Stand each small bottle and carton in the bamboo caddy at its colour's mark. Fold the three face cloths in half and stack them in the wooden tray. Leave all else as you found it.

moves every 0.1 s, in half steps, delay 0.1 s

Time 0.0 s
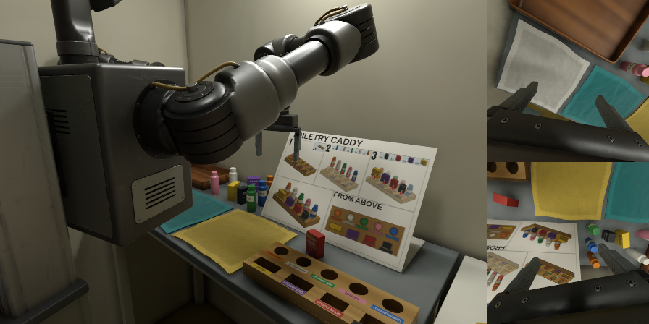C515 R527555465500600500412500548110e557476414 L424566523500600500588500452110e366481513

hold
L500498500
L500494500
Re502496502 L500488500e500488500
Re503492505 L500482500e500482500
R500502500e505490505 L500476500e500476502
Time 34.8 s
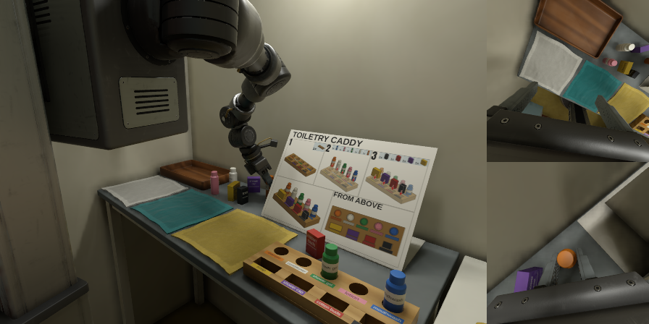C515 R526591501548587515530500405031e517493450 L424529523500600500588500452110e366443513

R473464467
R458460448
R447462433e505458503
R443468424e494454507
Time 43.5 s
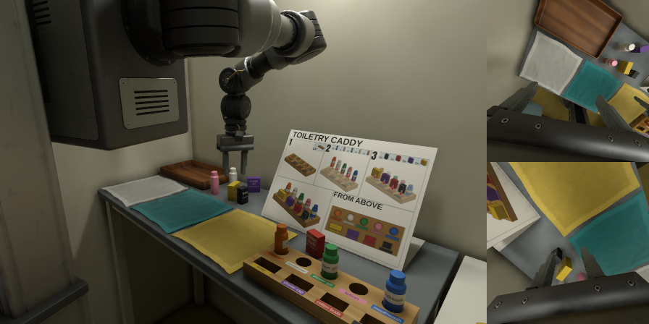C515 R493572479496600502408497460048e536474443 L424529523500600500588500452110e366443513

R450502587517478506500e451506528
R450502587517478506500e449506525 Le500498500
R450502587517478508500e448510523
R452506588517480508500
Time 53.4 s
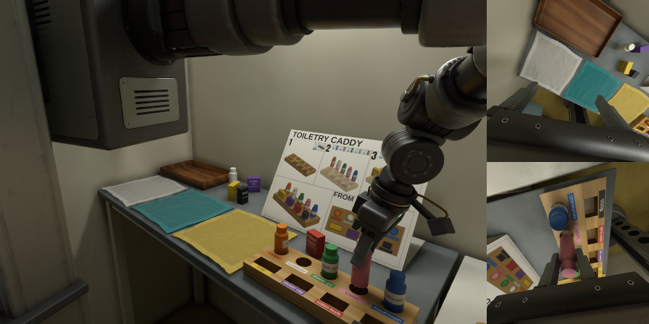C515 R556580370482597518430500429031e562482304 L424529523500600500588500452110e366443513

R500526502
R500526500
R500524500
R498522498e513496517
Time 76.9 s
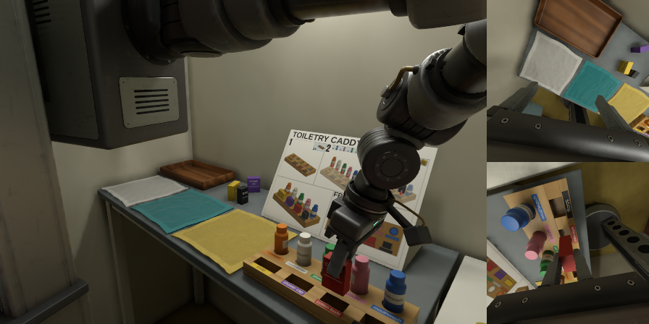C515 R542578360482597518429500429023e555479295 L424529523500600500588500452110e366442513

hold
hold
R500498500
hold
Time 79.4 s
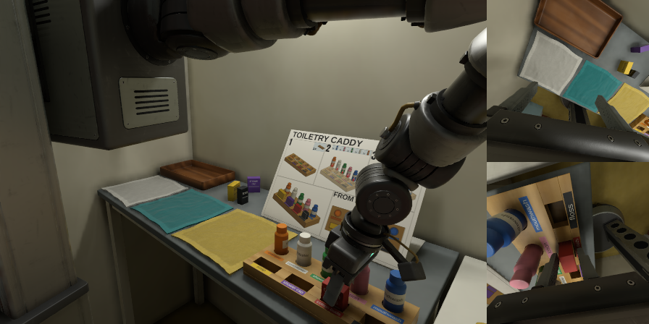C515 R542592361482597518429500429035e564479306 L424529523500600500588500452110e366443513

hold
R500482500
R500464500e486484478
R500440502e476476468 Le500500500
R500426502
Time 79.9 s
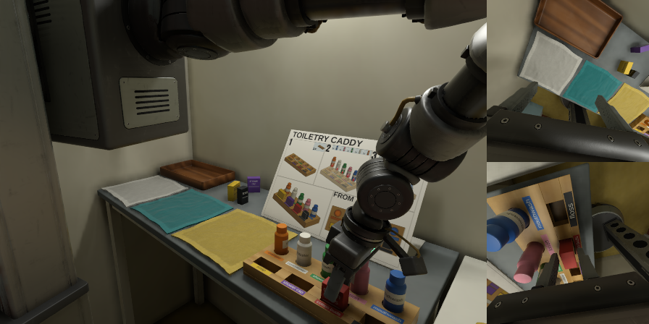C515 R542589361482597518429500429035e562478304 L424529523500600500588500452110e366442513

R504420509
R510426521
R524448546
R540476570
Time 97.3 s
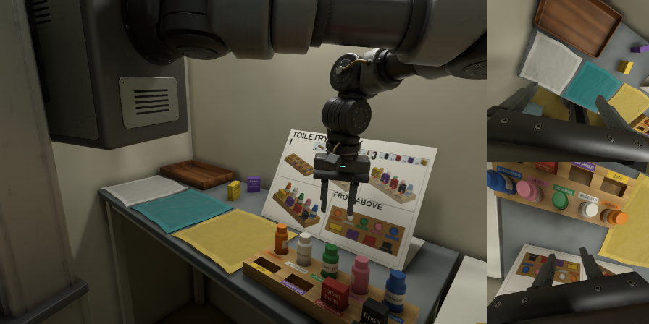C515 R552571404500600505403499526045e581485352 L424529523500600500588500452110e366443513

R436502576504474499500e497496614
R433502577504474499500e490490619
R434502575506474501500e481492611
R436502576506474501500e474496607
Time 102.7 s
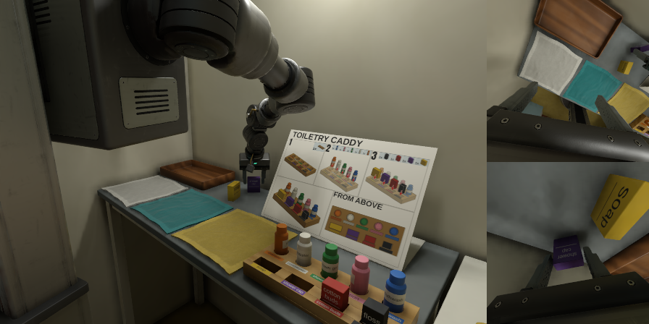C515 R511594520499591542400500498058e534505439 L424529523500600500588500452110e366443513

hold
R500498502500500500497
R500500500
R500500500500500500497
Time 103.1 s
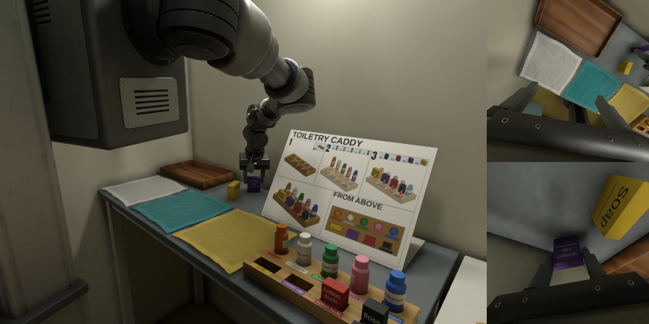C515 R511594520499591542400500498052e534505439 L424529523500600500588500452110e366443513

hold
R500500498500500500497
hold
hold
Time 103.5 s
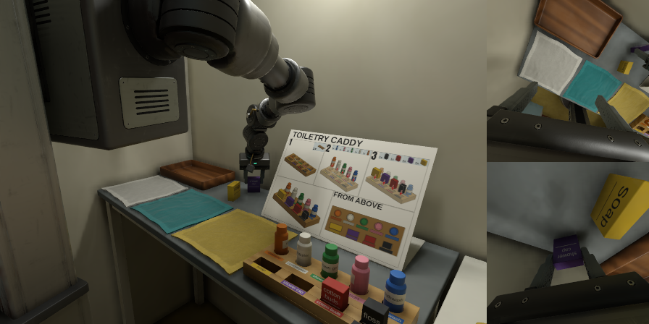C515 R511594520499591542400500498049e534505439 L424529523500600500588500452110e366443513

R500500500
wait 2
R500496500 L500496500
R500486500e499480504 L500486500e500486500
R500470500e497464503 L500470500e500470500
R500454500e500454502 L500454498e500456500
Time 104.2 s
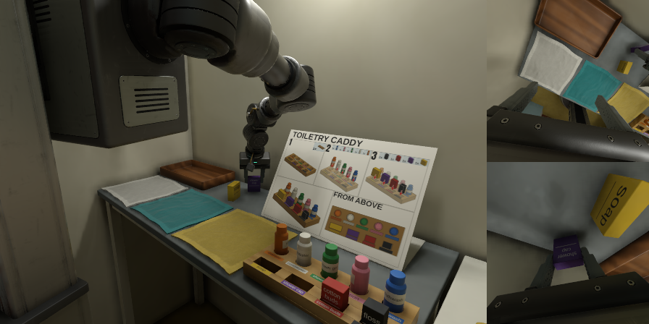C515 R511592521499591542400500498049e534504439 L424527524500600500588500452110e366442513

R498444498e504450499 L500444498e498450498
R500446498e504452499 L500446498e498452498
R500454500e500456500 L500454500e500456500
R500458500e498456500 L500458500e500458500
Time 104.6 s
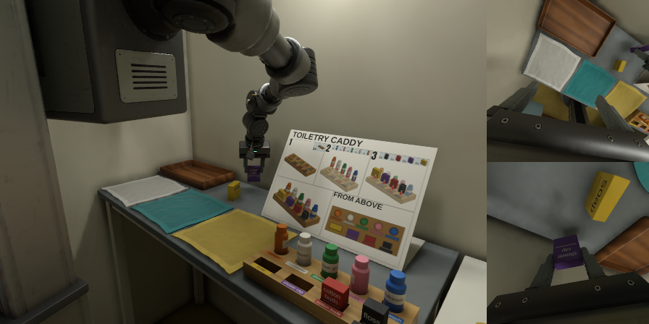C515 R511582520499591542400500498049e534494440 L424516523500600500588500452110e366432513

R500458500e498456500 L500458500e500458500
R500454500e500454500 L500454500e500456500
R500456500e498456500 L498456500e500456500
R500456500e498456500 L500458498e500456500
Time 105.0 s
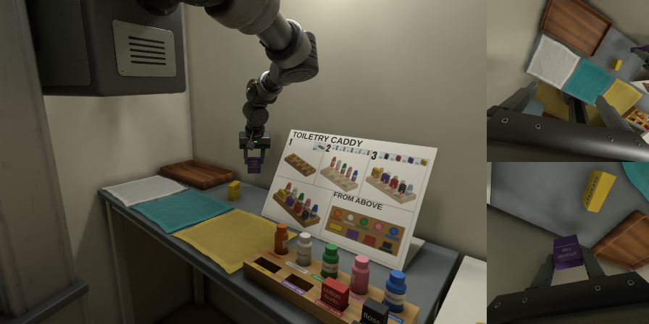C515 R511573520499591542400500498049e534485440 L424507524500600500588500452110e366424513

R500462500e496460499 L500464498e502460502
R500474500e496470499 L500476500e502470502
L500490500
hold
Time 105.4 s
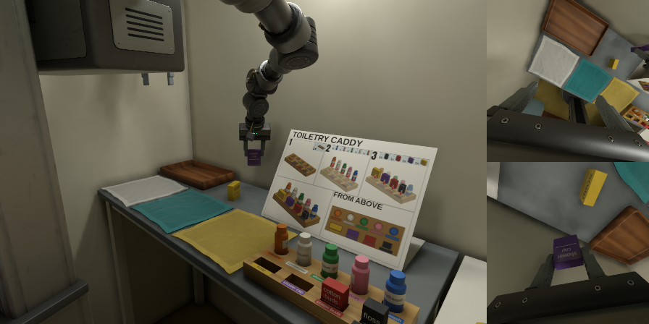C515 R511566520499591542400500498049e534477440 L424501523500600500587500452110e366416513

hold
hold
hold
R490502479500494500500
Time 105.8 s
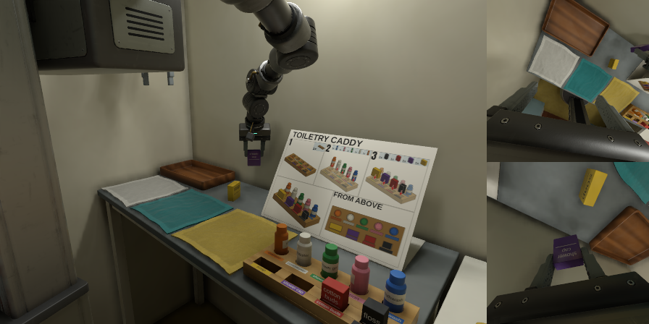C515 R511567521499591542400500498049e534477440 L424501523500600500588500452110e366415513

R481506459500488500500
R470512434500478500500
R463514418500472500500
R457514408500468500500e548504462
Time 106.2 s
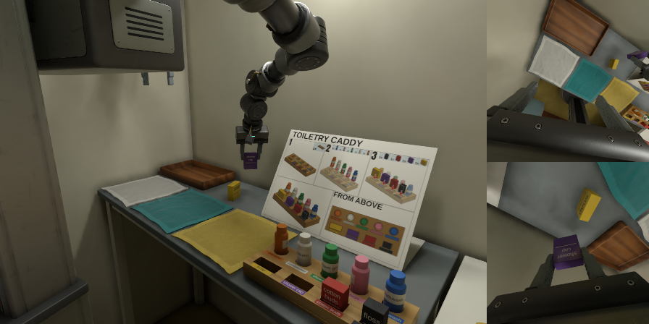C515 R506568511495591542401500487049e539478436 L424501523500600500588500452110e366415513

R456516406500468500500e543502465
R457516406500468500500e538504466
R458516404500468502500e535510463
R465514408500464502500e533506464
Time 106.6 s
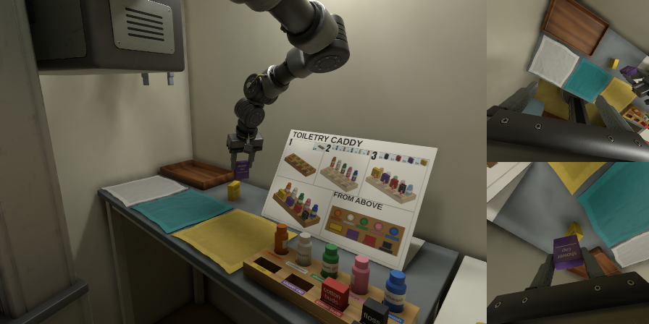C515 R498571492486591540406501466049e548479428 L424501523500600500588500452110e366415513

R476512417500462500500
R485510421498460500500
R492506428498462500500
R495504431500460502500
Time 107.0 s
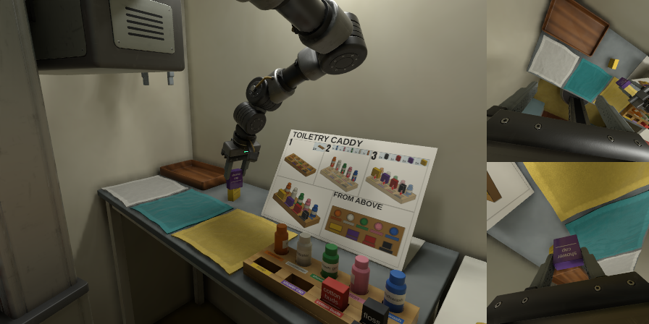C515 R493574476476591535418500443049e554480421 L424501523500600500588500452110e366415513

R495504433500460502500
R496506434500460500500
R497506432500462500500e519490480
R497506430500462500500
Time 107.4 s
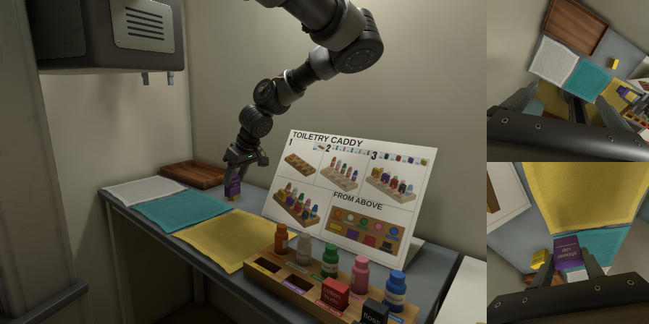C515 R492575462468591527437500422049e560479415 L424501523500600500588500452110e366415513

R495504431500460500500
R495506429498460500500
R497506430498460500500
R497504430500460502500
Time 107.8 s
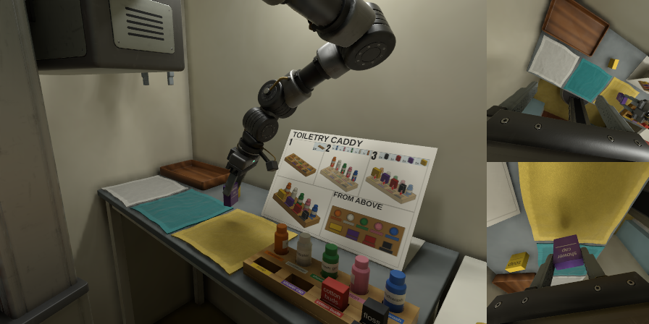C515 R492576448462591517460500408049e563478411 L424501523500600500588500452110e366415513

R497504432500460500500
R497506430500462500500
R497506430500462500500
R501506431500462500500e509508479
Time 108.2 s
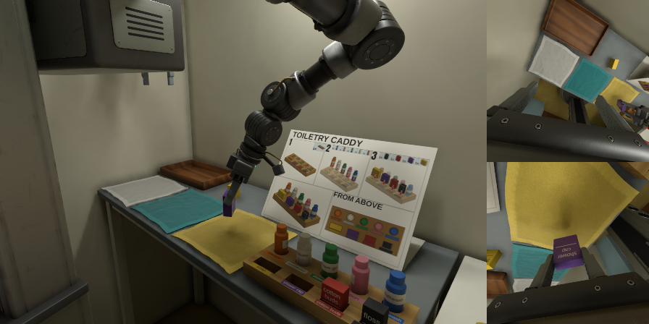C515 R491577434458591506487500401049e565477408 L424501523500600500588500452110e366415513

R503504431498460500500e508508481
R509504432498460500500e509506479
R517504434500460500500e510508474
R525504436500462500500e512504472
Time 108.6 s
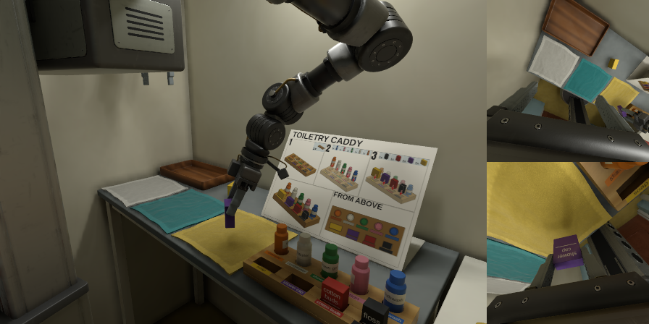C515 R492578420458591494514500401049e567479404 L424501523500600500588500452110e366415513

R527504436500460500500e512500476
R529502437498460500500e510504474
R529502437498460500500e510506472
R531502435500462500500e510500476
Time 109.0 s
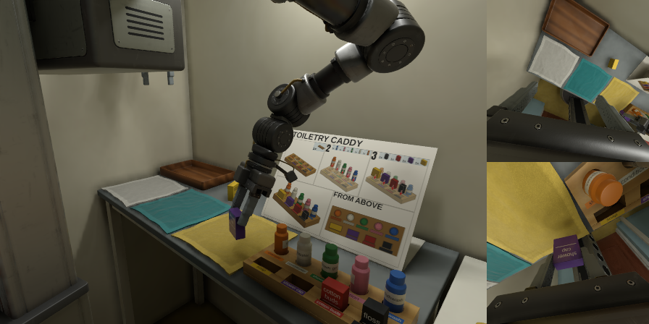C515 R498579407462591483541500409049e569479398 L424501523500600500588500452110e366415513

R535502436500462500500e511494478
R546502430500466500500e516500454
R559502427498470500500e523498435
R570502426498480500500e527486424
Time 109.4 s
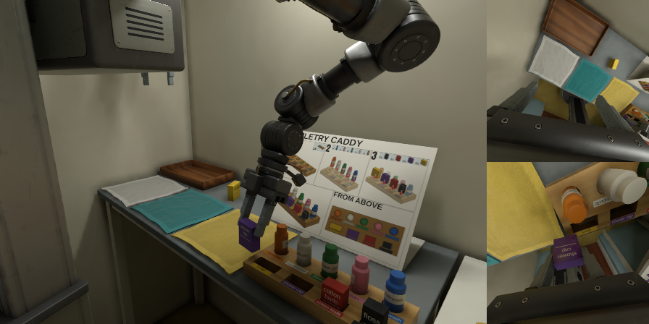C515 R506579394467591474562500422049e572479391 L424501523500600500588500452110e366415513

R577504431500488500500e526480414
R581504432500492500500e524480401
R576506437500492500500
R561512448
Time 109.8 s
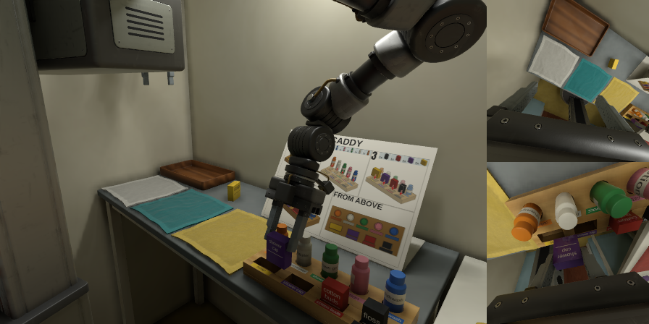C515 R521580380469590471569500428049e577476374 L424501523500600500588500452110e366415513

R541518464500496498500
R522514482
hold
hold
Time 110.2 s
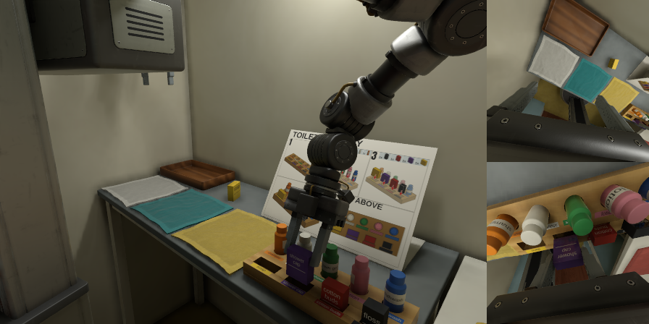C515 R529583374470591470571500430049e578475364 L424501523500600500588500452110e366415513

hold
hold
R498504500
R498508500
R498514500
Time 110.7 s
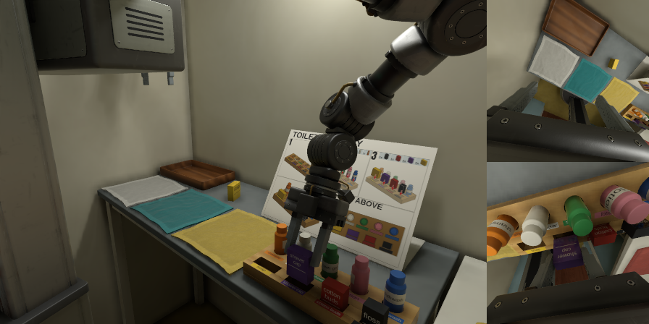C515 R529583374471591470571500430049e578475364 L424501523500600500588500452110e366415513

R500516502
R500518502
R500520502
R498522500
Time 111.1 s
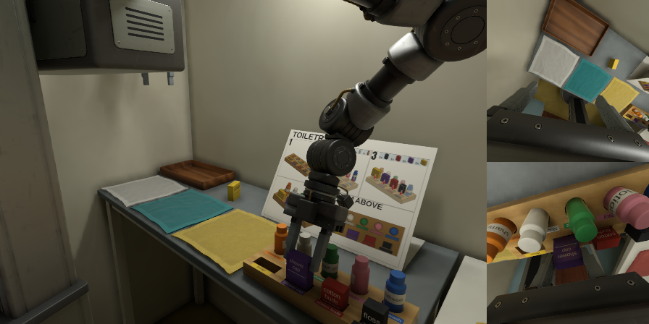C515 R528586374471591470571500430049e578477366 L424501523500600500588500452110e366415513

R500524498
R500520500
R500516500
hold
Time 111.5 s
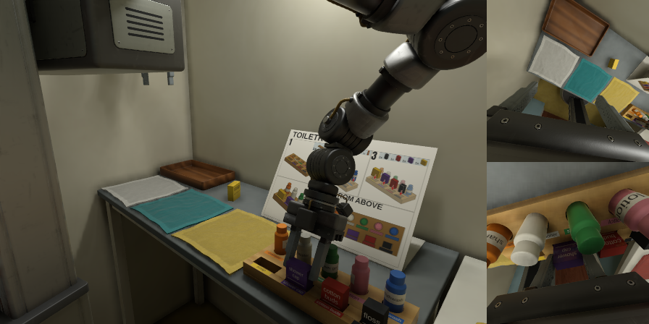C515 R528590374471591470571500430049e577480367 L424501523500600500588500452110e366415513

hold
hold
R500500500500500500514
hold
hold
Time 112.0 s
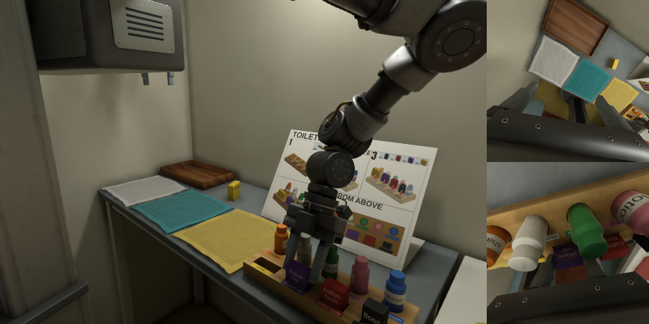C515 R528591374471591470571500430049e576481367 L424501523500600500588500452110e366415513

hold
hold
hold
R500486500
R500468500
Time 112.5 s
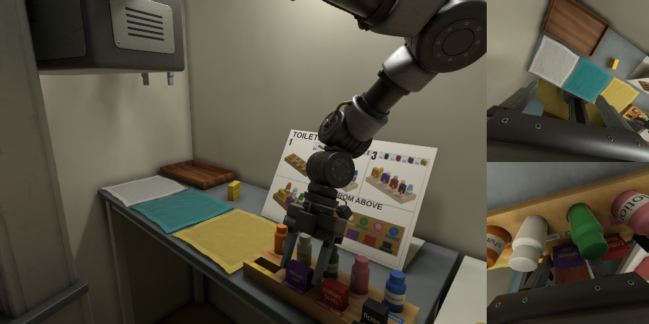C515 R528591374471591470571500430063e576481367 L424501523500600500588500452110e366415513

R500448500
R495438503
R485438521
R470448542502500498500e504478536
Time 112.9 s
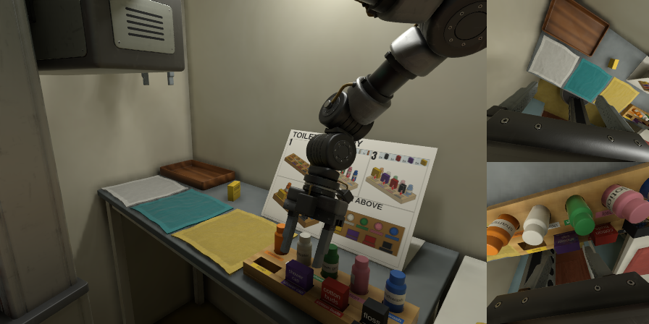C515 R528581375471591470571500430063e578475364 L424501523500600500588500452110e366415513

R454464566503500495500
R444478578505498495500
R440486583505498495500
R442488585505498495500
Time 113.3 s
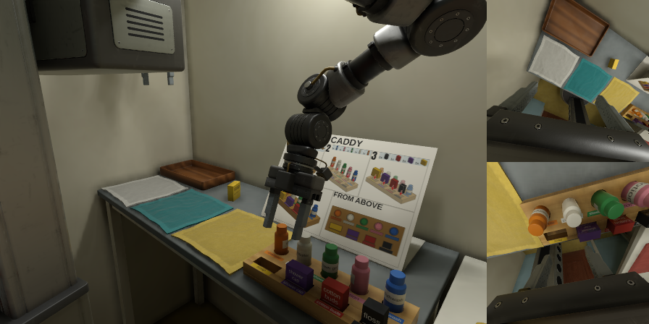C515 R519574388473593473571500430063e578474375 L424501523500600500588500452110e366415513

R448490587508498494500
R453496592510496492500
R464502596512494490500
R471506600512492490500e457500593
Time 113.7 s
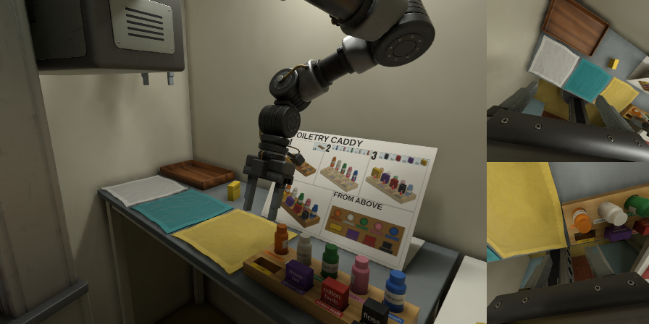C515 R509573405479595478573500432063e572477394 L424501523500600500588500452110e366415513

R475508601512490490500
R477508603513490489500
R475508601513492489500
R475506601515492489500
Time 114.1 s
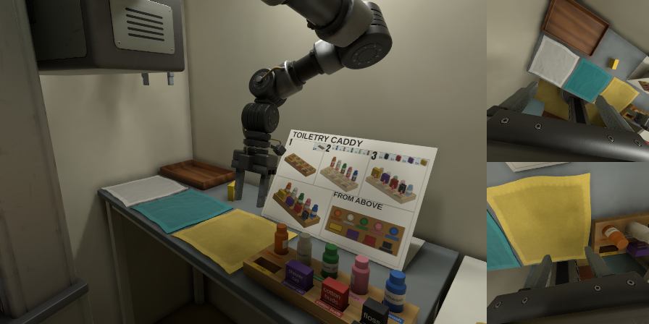C515 R504574423486598484577500436063e562477412 L424501523500600500588500452110e366415513

R476506599515490489500
R478508600515490489500
R477508601515490489500
R477508603515490489500
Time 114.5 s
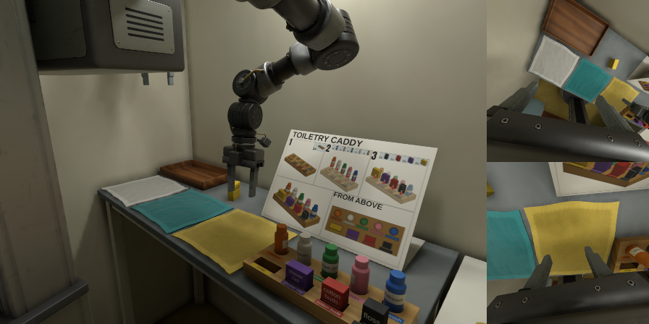C515 R499576444494600492581500441063e551477426 L424501523500600500588500452110e366415513

R477508603517490489500
R478510606519490490500e438496548
R481510602519490490500e439496542
R481510602519490490500e438498539
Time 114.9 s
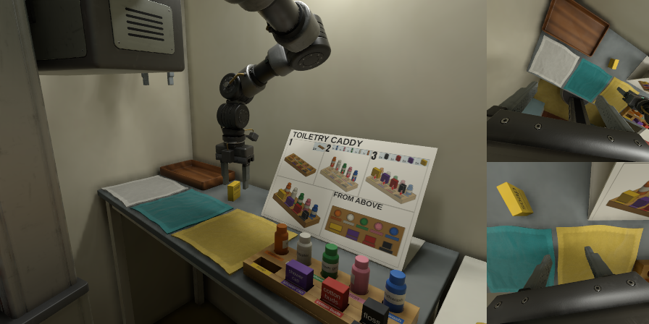C515 R494578468503600504585500448063e539477436 L424501523500600500588500452110e366415513

R481510602519490490500
R483510605519488490500
R485510605519488490500
R490512598519490490500
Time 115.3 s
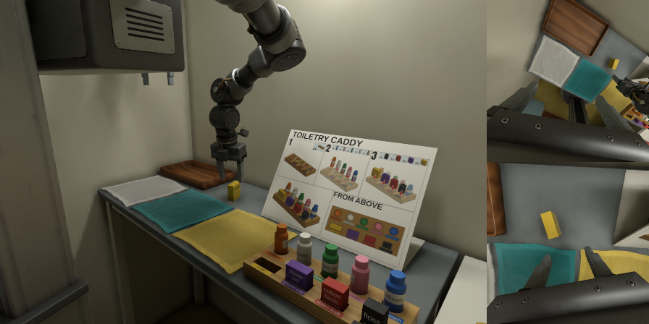C515 R491580489509598517589500454063e526477444 L424501523500600500588500452110e366415513

R503516577514494493500
R517518553
R517514526
hold
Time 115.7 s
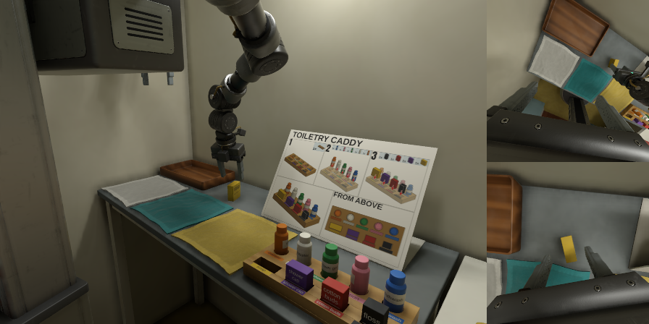C515 R491583503512596524591500458063e515480447 L424501523500600500588500452110e366415513

R502500500
hold
hold
R500508498500500500497
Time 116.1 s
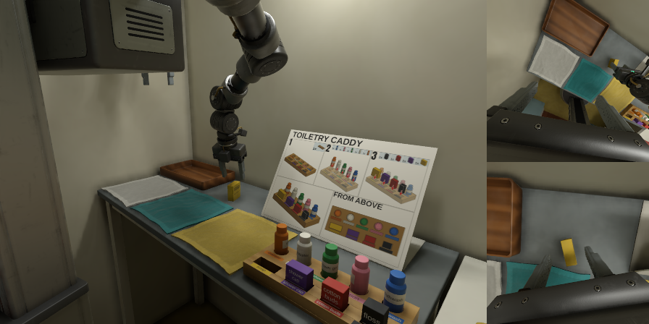C515 R492583503512596525591500458063e515480447 L424501523500600500588500452110e366415513

R502516498500500500496
R502526498
R502532498500500500497
R500536498
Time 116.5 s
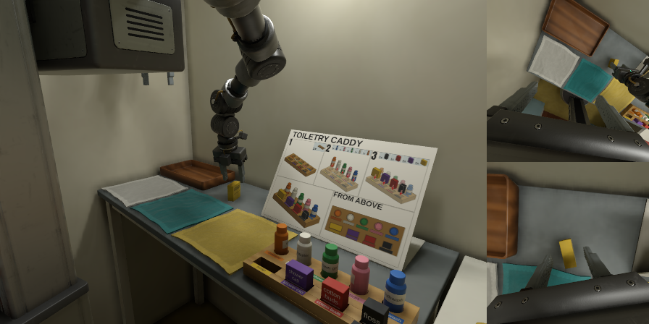C515 R492587503512596524591500458056e514482447 L424501523500600500588500452110e366415513

R500536498502500500497
R500530500
R500522500500500500497
R500510500
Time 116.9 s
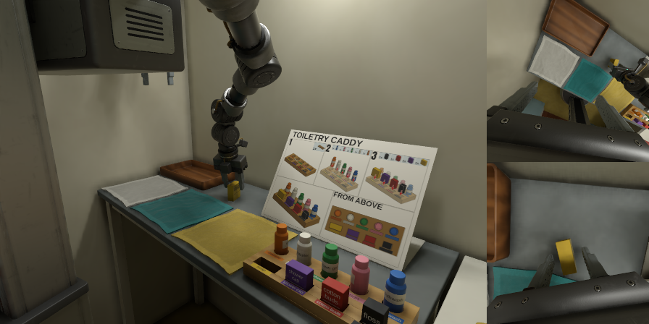C515 R492594503511596525591500458050e511487445 L424501523500600500588500452110e366415513

R500502500500500500497
hold
R500500500500500500497
hold
